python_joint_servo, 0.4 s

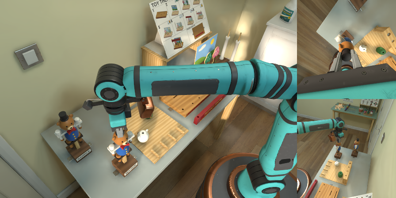R joints -52 7 86 0 87 167, 471 525 263, 0 0 -100, 91 -42 0, 27. Camera 69 709 875, 54 -42 -73, -62 -79 0
arm.servo_j([-0.910, 0.114, 1.503, -0.003, 1.519, 2.913])
arm.gripper.move(0.027)

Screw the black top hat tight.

arm.servo_j([-0.909, 0.115, 1.503, -0.002, 1.520, 2.473])
arm.gripper.move(0.043)
